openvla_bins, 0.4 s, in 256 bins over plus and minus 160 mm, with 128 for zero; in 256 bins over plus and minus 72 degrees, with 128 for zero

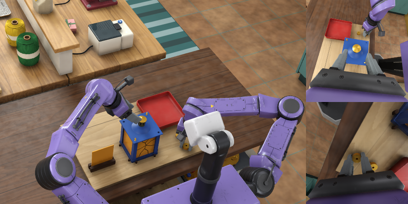R 132 170 2006, -10 70 71, -93 -31 17, 26. L -71 41 1820, 50 37 79, 44 67 -59, 56. Camera 1566, 10 -69 -71

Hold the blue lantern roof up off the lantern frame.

128 129 129 128 128 128 113 128 128 128 128 128 128 152
